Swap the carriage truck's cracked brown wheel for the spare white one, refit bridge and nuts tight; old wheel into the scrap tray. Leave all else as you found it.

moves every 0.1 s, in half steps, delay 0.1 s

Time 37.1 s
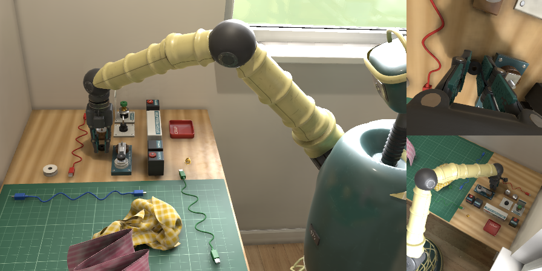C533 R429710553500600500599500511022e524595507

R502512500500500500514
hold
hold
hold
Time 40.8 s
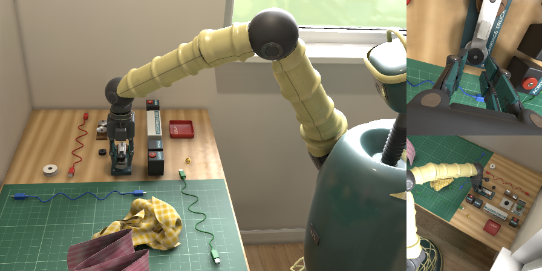C533 R450703529499600500599501511033e545583492

R484504582
R501502567
R520502522
R527498456
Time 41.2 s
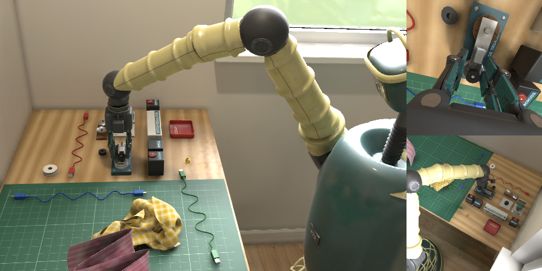C533 R448703541501600499599499511033e541583500

R516496418e528502438
R499498433
R481498480
R474500542
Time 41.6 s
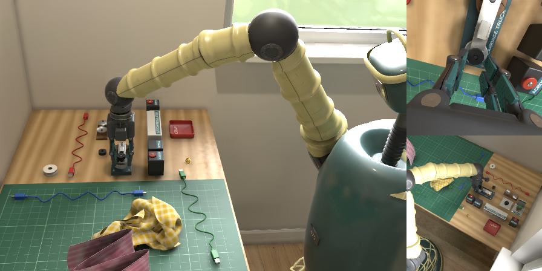C533 R450703529499600500599501511033e545583491

R485502581
R502502565
R520502522
R526498458
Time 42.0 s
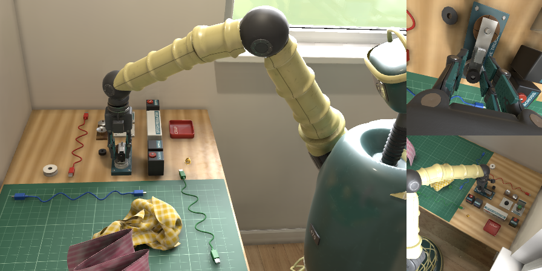C533 R447703541501600499599500511033e541583499

R518494418
R499494431
R480496478
R474498542
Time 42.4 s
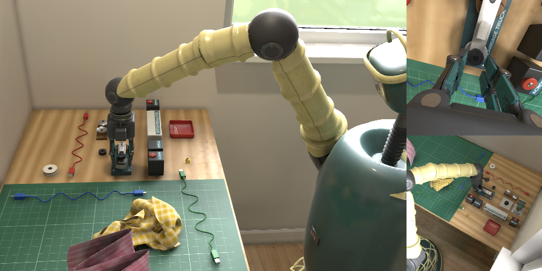C533 R450703529499600501599501511033e545583492

R485504581
R502502565
R521502520
R526500458
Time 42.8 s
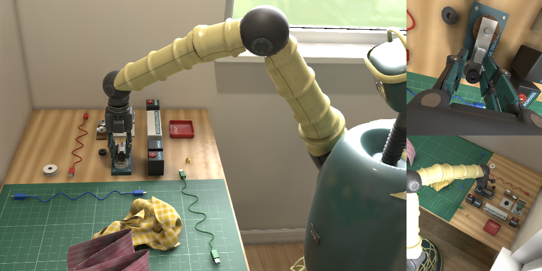C533 R448703541500600499599500511033e541583499

R516496418
R499496431
R482496478
R476500542e471510523
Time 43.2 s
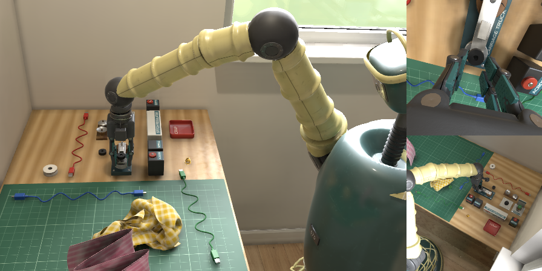C533 R450703529499600500599501511033e545583492

R485504581e471506547
R502504564
R520502522
R526498458
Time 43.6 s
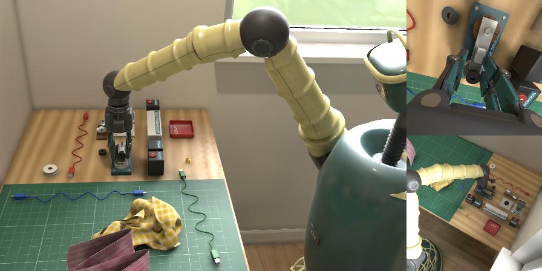C533 R448703540500600499599500511033e541583499

R520496416
R517498434
hold
R508500500
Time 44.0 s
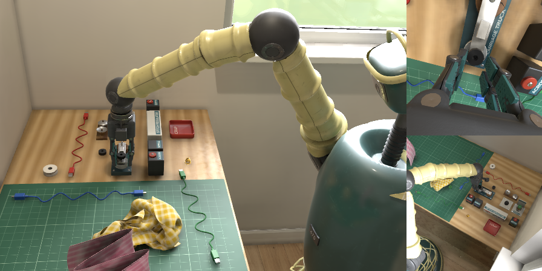C533 R451703529499600501599501511034e546582491

hold
hold
hold
R490498500
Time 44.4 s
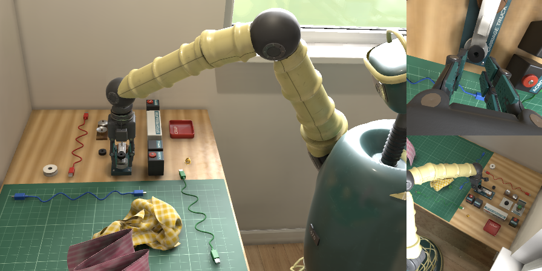C533 R451703529499600500599501512034e546582492

R475498505
R473500544
R485502581
R503502568
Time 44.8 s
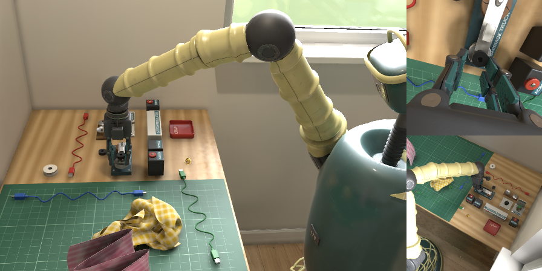C533 R448702532500600500599500511034e543584494

R522502523
R525498478
R514494458
R502498470
